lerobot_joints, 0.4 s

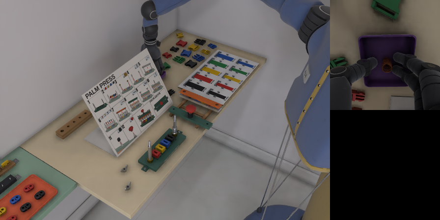R joints 104 63 -124 92 -68 5 -29, 733 -595 29, 1 1 -100, -84 54 0, 32, tips 0 -28 176, 15 27 178, -15 26 178. Torso joints 694. Camera 604 997 1156, 3 -76 -65, -100 -3 0
{"j1.pos": 103.6, "j2.pos": 63.1, "j3.pos": -123.7, "j4.pos": 91.7, "j5.pos": -67.7, "j6.pos": 5.2, "j7.pos": -29.4, "grip.pos": 21, "thumb_x.pos": 0.0, "thumb_y.pos": -27.9, "thumb_z.pos": 176.3, "index_x.pos": 15.2, "index_y.pos": 26.7, "index_z.pos": 178.4, "middle_x.pos": -15.2, "middle_y.pos": 26.2, "middle_z.pos": 178.1, "t1.pos": 694.4}

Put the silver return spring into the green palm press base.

{"j1.pos": 105.5, "j2.pos": 63.9, "j3.pos": -122.7, "j4.pos": 92.7, "j5.pos": -70.5, "j6.pos": 5.7, "j7.pos": -28.4, "grip.pos": 17, "thumb_x.pos": 0.0, "thumb_y.pos": -25.4, "thumb_z.pos": 175.8, "index_x.pos": 15.2, "index_y.pos": 23.7, "index_z.pos": 177.9, "middle_x.pos": -15.2, "middle_y.pos": 24.2, "middle_z.pos": 177.6, "t1.pos": 694.5}
